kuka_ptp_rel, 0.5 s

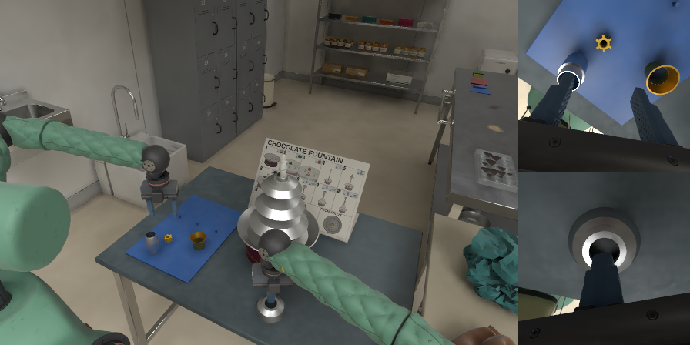R joints 87 64 -92 136 -96 87 -138, 539 -251 53, 2 1 -100, 50 -87 0, 0. L joints 109 52 -105 128 100 -83 -76, 596 181 152, -1 -1 -100, 51 -86 1, 64. Torso joints 477. Base. Camera -51 -490 885, 76 38 -54, 46 -89 3

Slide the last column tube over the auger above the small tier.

R: PTP_REL {A1 -0.07, A2 -0.05, A3 -0.05, A4 -0.11, A5 -0.05, A6 -0.05, A7 -0.06}
R: GRIP(0.4)
L: PTP_REL {A1 -1.49, A2 3.80, A3 -2.04, A4 6.00, A5 -4.26, A6 1.02, A7 2.48}
